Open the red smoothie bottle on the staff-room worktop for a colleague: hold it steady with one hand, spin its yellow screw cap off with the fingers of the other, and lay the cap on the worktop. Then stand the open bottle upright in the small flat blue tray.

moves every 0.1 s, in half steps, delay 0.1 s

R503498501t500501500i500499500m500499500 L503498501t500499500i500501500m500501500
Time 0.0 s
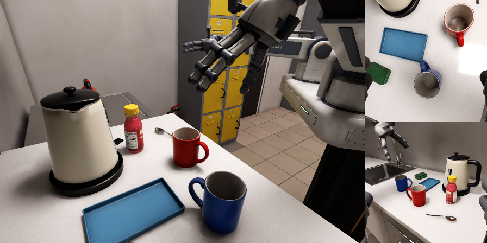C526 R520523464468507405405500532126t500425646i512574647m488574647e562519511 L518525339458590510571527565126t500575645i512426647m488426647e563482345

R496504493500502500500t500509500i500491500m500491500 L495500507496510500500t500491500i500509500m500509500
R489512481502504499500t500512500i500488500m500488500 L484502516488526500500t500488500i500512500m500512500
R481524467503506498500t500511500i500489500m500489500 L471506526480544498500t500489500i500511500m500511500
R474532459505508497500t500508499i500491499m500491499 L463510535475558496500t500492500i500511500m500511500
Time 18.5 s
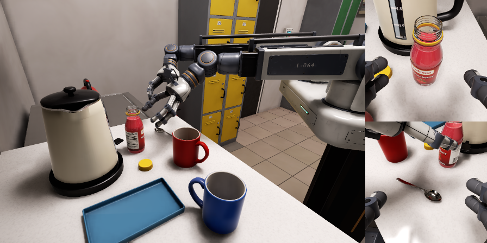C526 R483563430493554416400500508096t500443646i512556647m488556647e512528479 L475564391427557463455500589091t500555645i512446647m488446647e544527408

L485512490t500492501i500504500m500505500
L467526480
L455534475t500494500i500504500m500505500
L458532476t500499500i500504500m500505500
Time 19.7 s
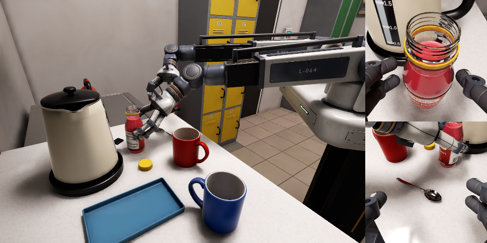C526 R483563430493554416400500508096t500443646i512556647m488556647e512528479 L463573385427557463455500589067t500545646i512459647m488461647e532535404

Lt500495500i500505500m500505500
Lt500495500i500505500m500505500
Lt500495500i500505500m500505500
Lt500495500i500505500m500505500
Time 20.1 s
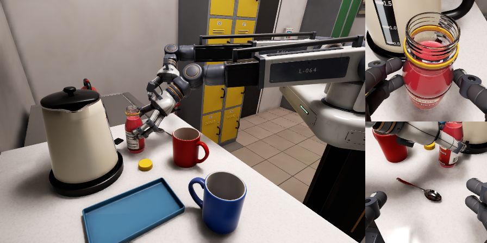C526 R483563430493554416400500508096t500443646i512556647m488556647e512528479 L463573385427557463455500589055t500539646i512465647m488467647e532535404

Lt500495500i500505500m500505500
Lt500499500i500505500m500499500
Lt500499500i500501500m500501500
Lt500491498i500506498m500507498
Lt500482496i500513497m500514497
Lt500476493i500517495m500518495
L503494501t500478494
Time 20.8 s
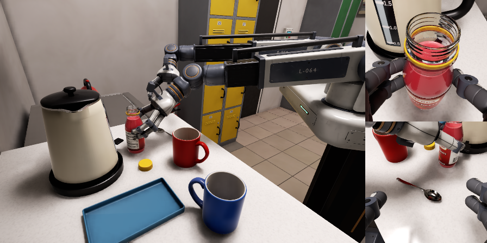C526 R483563430493554416400500508096t500443646i512556647m488556647e512528479 L463573385427557463455500589048t500535645i512470646m488469646e532535404

L503482501t500477494i500517496m500518496
L505468497t500478494
L515458487
L526454473
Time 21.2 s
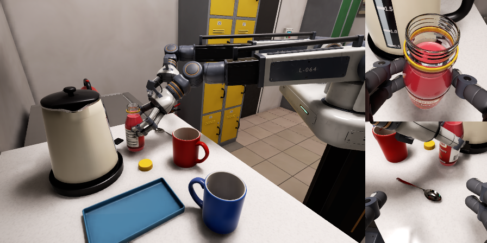C526 R483563430493554416400500508096t500443646i512556647m488556647e512528479 L464570384427557463455500589046t500534645i512470646m488470646e534531403

L537454456500502500500
L541460439
L537468421500502500500
L528476410500502500500
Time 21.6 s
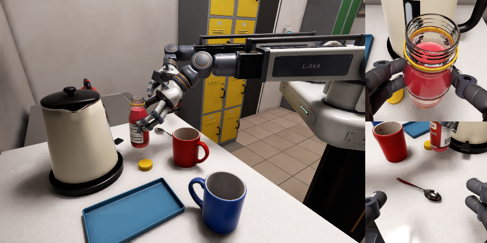C526 R483563430493554416400500508096t500443646i512556647m488556647e512528479 L470562376427558463455500590046t500534645i512470646m488470646e539526396

L522482402500504500500
L516490400
L511496399499502503500
L507502401499502503500
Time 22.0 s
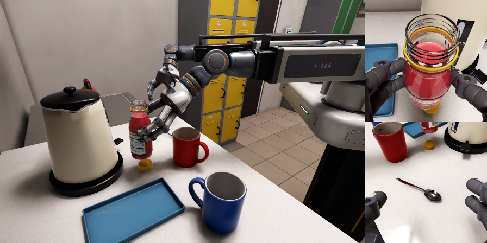C526 R483563430493554416400500508096t500443646i512556647m488556647e512528479 L474559354426558466458500591046t500534645i512470646m488470646e544524376

L507506404500504500500
L507508408
L506508418
L505512432498502501500
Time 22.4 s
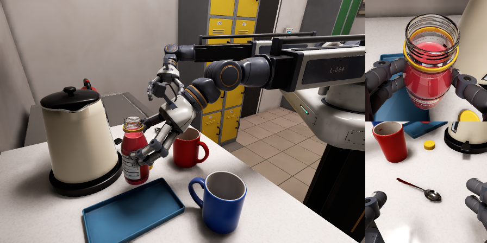C526 R483563430493554416400500508096t500443646i512556647m488556647e512528479 L475562334425558467460500592046t500534645i512470646m488470646e544526360

L503518454
L504522475
L504514491
hold
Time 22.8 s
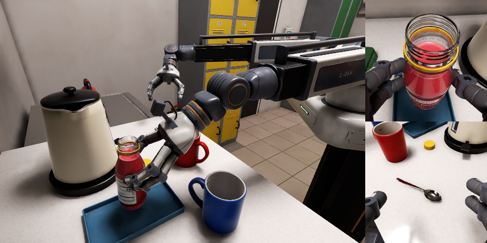C526 R483563430493554416400500508096t500443646i512556647m488556647e512528479 L475566325424557468461500592046t500534645i512470646m488470646e544529354

hold
hold
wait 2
L502496503
hold
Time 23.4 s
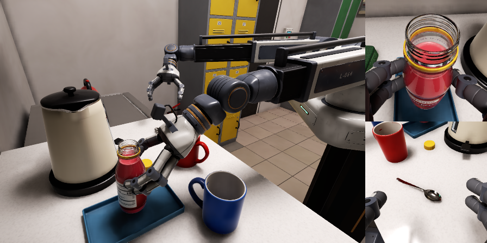C526 R483563430493554416400500508096t500443646i512556647m488556647e512528479 L475566325425557468461500592046t500534645i512470646m488470646e544529354

L502496503
hold
hold
L503506501
L503516501
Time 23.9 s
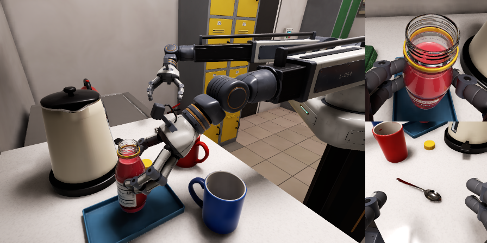C526 R483563430493554416400500508096t500443646i512556647m488556647e512528479 L475567326425557468461500592046t500534645i512470646m488470646e544530355

L503522501
L503520501
L505514501
L504508502
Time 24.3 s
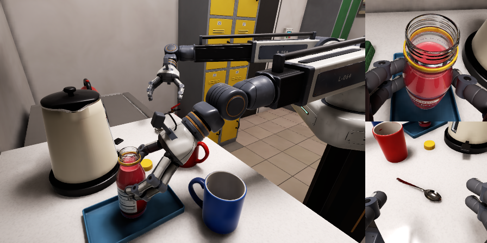C526 R483563430493554416400500508096t500443646i512556647m488556647e512528479 L475572326425557468461500592046t500534645i512470646m488470646e544534355

L503502501
L503502501502500499500
hold
hold
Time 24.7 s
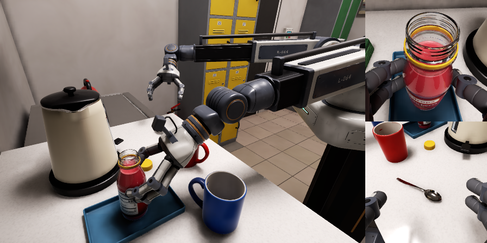C526 R483563430493554416400500508096t500443646i512556647m488556647e512528479 L475572326424557468461500592046t500534645i512470646m488470646e544534354

L503498501t500483496i500513497m500514497
L502496503500500500500t500494499i500504499m500505499
L502494503t500501500i500499500m500499500
Lt500502500i500498500m500498500
L503494501t500503500i500497500m500497500
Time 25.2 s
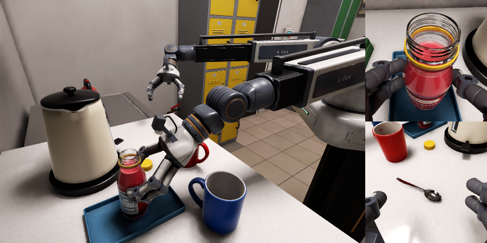C526 R483563430493554416400500508096t500443646i512556647m488556647e512528479 L475572326425557468461500592050t500536645i512469646m488468646e544534355

L505492501t500503500i500496500m500496500
L515486505t500512500i500486500m500487500
L527476510t500519500i500479500m500480500
L540462514t500519500i500479500m500479500
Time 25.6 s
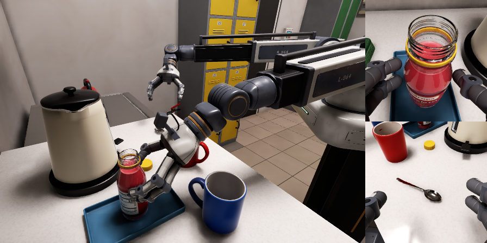C526 R483563430493554416400500508096t500443646i512556647m488556647e512528479 L477570327425557468461500592074t500547646i512456647m488456647e547532356

L548446511501500497500t500512500
L541426504502500496500t500505500
L529412497503500494500i500497500
L512404497
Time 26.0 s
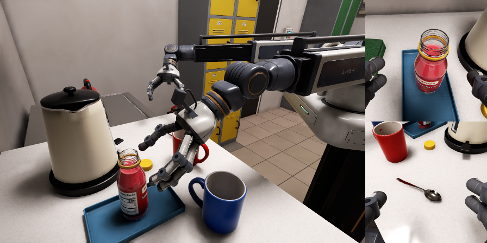C526 R483563430493554416400500508096t500443646i512556647m488556647e512528479 L485556328426560469461500592099t500559646i512443647m488443647e554520357

L503400501
L498404504499500503500
L495410507498500504500
L496420509498500504500
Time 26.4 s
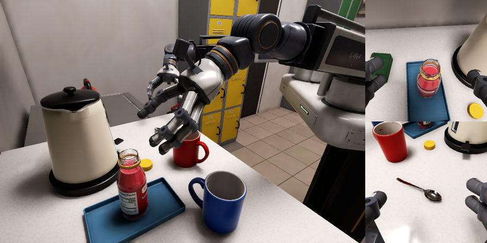C526 R483563430493554416400500508096t500443646i512556647m488556647e512528479 L485537328426560468461500592099t500559646i512442647m488443647e553505357

L498430508498500504500
L499444505499500505500
L498458504
L499476503
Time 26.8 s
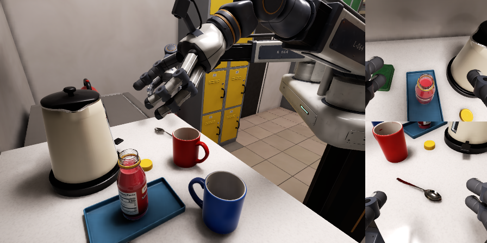C526 R483563430493554416400500508096t500443646i512556647m488556647e512528479 L484525330425557468461500592099t500559646i512442647m488443647e553497358

L503490501
hold
hold
hold
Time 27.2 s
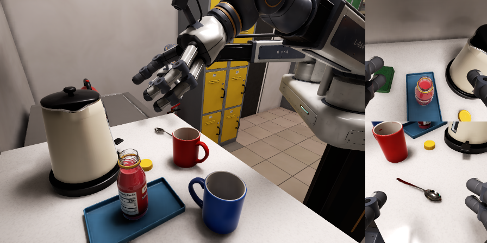C526 R483563430493554416400500508096t500443646i512556647m488556647e512528479 L484524330425557468461500592099t500559646i512442647m488443647e553496358

hold
hold
hold
hold
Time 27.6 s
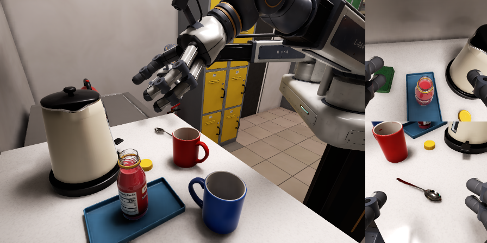C526 R483563430493554416400500508096t500443646i512556647m488556647e512528479 L484524330425557468461500592099t500559646i512442647m488443647e553496358

hold
hold
hold
hold
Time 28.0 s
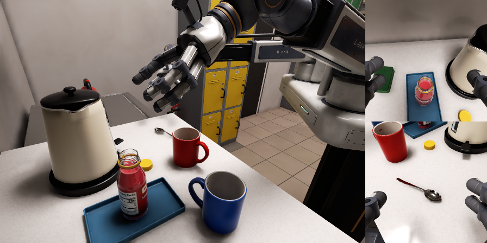C526 R483563430493554416400500508096t500443646i512556647m488556647e512528479 L484524330425557468461500592099t500559646i512442647m488443647e553496358

done
